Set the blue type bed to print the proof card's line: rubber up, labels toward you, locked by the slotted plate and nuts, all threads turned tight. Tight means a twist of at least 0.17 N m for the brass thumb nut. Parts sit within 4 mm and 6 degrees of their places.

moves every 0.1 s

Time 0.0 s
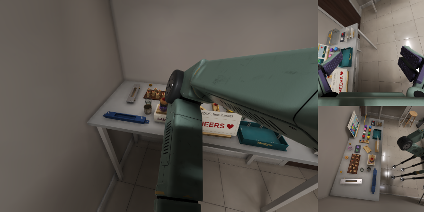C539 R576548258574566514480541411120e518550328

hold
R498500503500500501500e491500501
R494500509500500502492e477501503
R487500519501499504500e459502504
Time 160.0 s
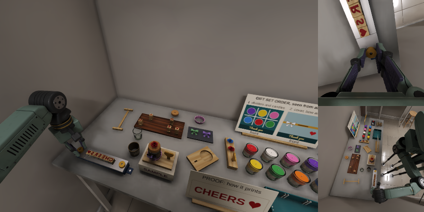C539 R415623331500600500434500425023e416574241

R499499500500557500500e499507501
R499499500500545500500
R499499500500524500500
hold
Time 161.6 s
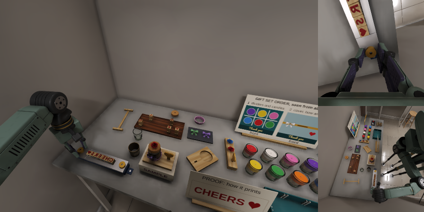C539 R415624331500600500442499419030e416575241

R500500500500443500500
R500500500501444500500
R500500500501443500500
R500500500500442500500
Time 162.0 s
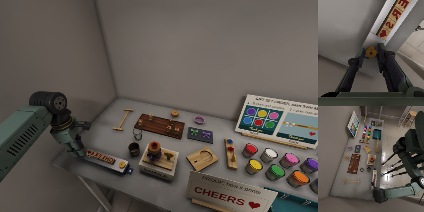C539 R415624331500600500530500405030e416573241

R500500500500443500500
R500500500500444500500
R500500500500444500500e501496499
R500500500500443500500
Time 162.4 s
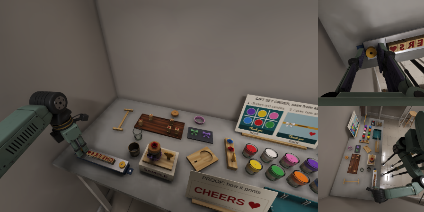C539 R415623331500600500589500455030e416570241

R500500500500442500500
R500499500500442500500
R500500500500444500500
R500500500500443500500
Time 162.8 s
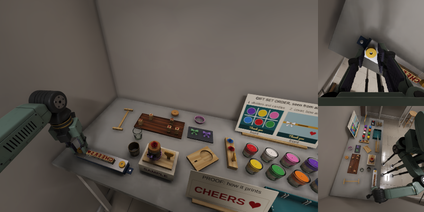C539 R415623331500600500594500535030e417566241

R500500500500442500500
R500500500500442500500e501494499
R500500500500444500500
R500500500500443500500
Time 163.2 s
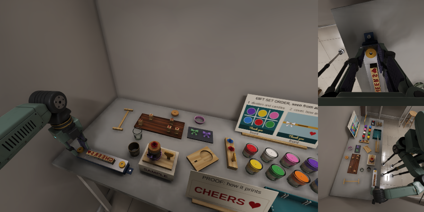C539 R415623331500600500537500593030e417563240

R500500500500444500500
R500500500500442500500
R500500500500443500500
R500500500500443500500
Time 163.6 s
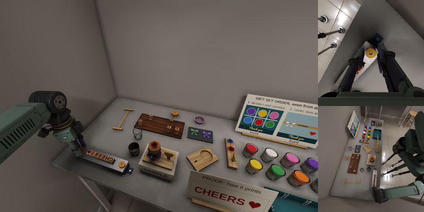C539 R415623331500600500459500591030e419558241

R500500500500455500500
R500499500500477500500
hold
R500500500500499500500
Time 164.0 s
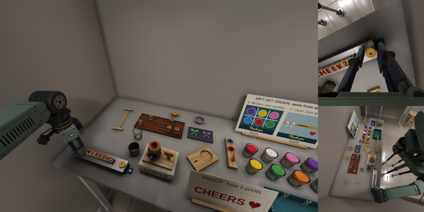C539 R415623331500600500426500567030e419555241

R500500500500500500489
hold
hold
hold
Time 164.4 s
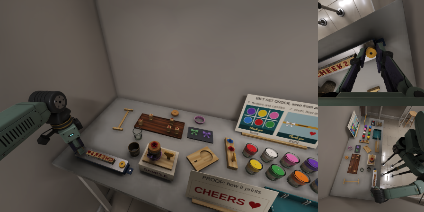C539 R415623331500600500426500567024e419555241

hold
hold
R499500501500512500494
R499500501500534500500e497511499
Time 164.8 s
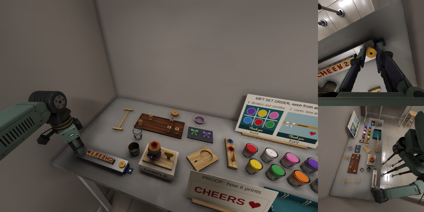C539 R415623331500600500430500571023e419555241

R499500501501550500500
R500500501501557500500
R500500501501559500500
R500500501500557500500
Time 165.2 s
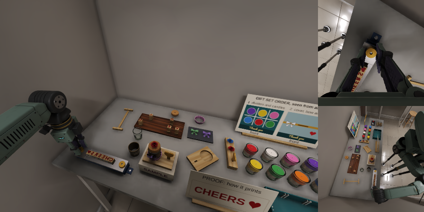C539 R415623331500600500498500600023e418560240

R500500501500557500500
R500500500501556500500
R500500500501558500500
R500500500500557500500
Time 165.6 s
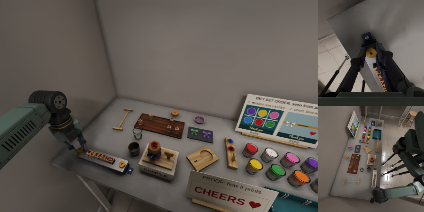C539 R415623331500600500564500577023e417564240

R500500500500558500500
R500500500500557500500
R500500500500556500500
R500500500500558500500
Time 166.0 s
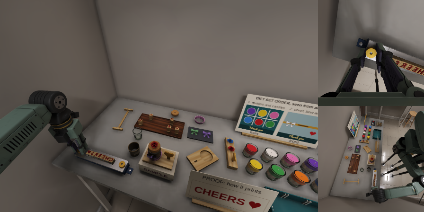C539 R415623331500600500600500495023e417568240

R500500500500557500500e498512501
R500500500500557500500
R500500500500556500500
R499500500500556500500
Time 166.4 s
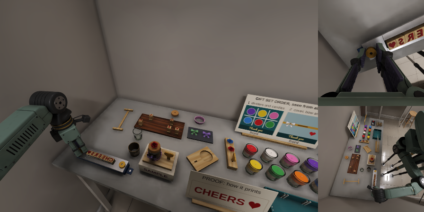C539 R415624331500600500564500424023e416572241

R499500500500556500500
R499500500500557500500
R499500500500558500500
R499500500500558500500
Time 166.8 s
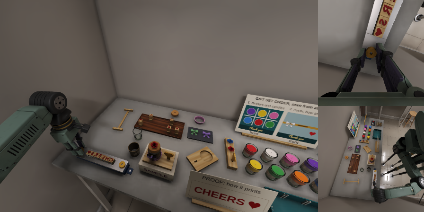C539 R415624331500600500489500401023e416574241

R499500500500556500500
R499500500500557500500
R499500500500557501500
R499499500500557501500
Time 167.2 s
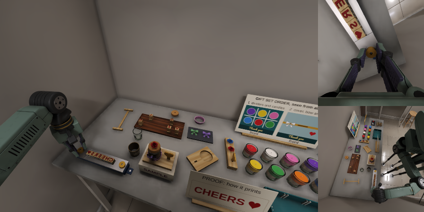C539 R415624331500600500427500432023e416576241

R499499500500546500500
R499499500500523500500
hold
hold
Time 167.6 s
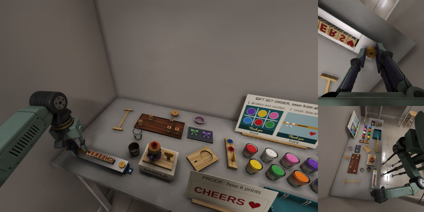C539 R415624331500600500403500477023e416576241

R499499500500500500510
R499499500500500500507
hold
hold
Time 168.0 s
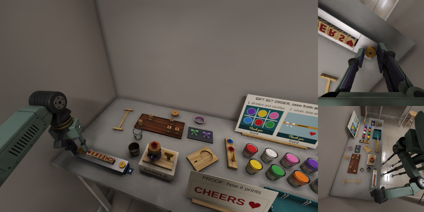C539 R415623331500600500403500477030e416576242

R500500501501496500500
R500500500500477500500
R500500500500457500500e500500500
R500500500500446500500
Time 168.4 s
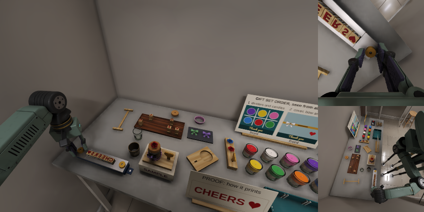C539 R415623331500600500414500449030e416576241

R500501500500443500500
R500500500500443500500
R500500500500442500500
R500500500500442500500
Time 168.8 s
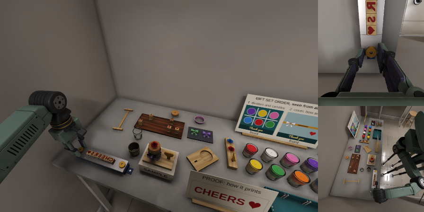C539 R415623331500600500479500402030e416574241

R500500500500443500500
R500500500500443500500
R500500500500442500500
R500500500500443500500
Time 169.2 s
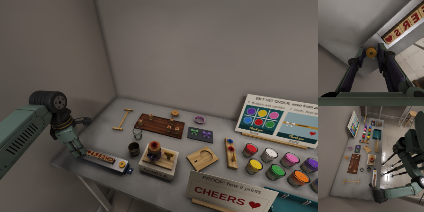C539 R415623331500600500557500418030e416571241

R500500500500444500500
R500500500500443500500e501496498
R500500500500444500500
R500500500500443500500
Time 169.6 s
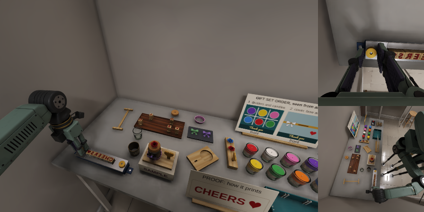C539 R415623331500600500597500475030e416569241

R500499500500442500500
R500500500500442500500
R500500500500443500500
R500500500500443500500e501493499
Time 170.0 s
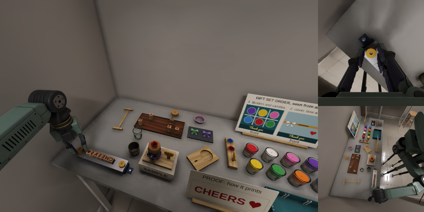C539 R415622331500600500578500562030e417564241

R500500500500444500500
R500500500500442500500
R500500500500443500500
R500500500500443500500
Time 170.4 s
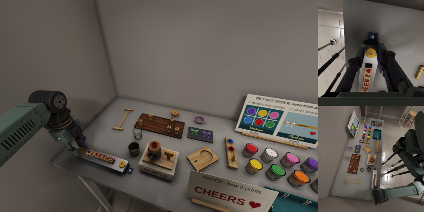C539 R415623331500600500508500600030e418561240

R500500500500444500500e502492500
R500500500500443500500
R500500500500447500500
R500500500500466500500
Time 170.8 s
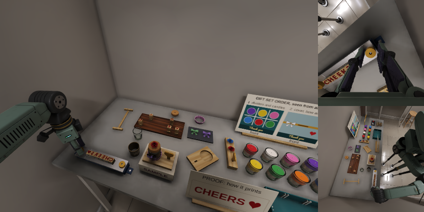C539 R415623331500600500435500576030e419557241

R500500500500486500500
R500500500
R500499500500500500489
hold
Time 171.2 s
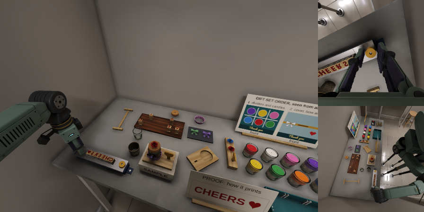C539 R415623331500600500426500567030e419556241

R500500500
hold
hold
hold
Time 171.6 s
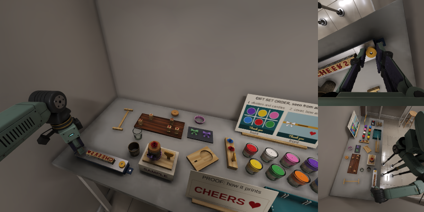C539 R415623331500600500426500567023e419556241

R499500501500504500494
R499500501500523500500
R499500501501544500500
R499500501501555500500
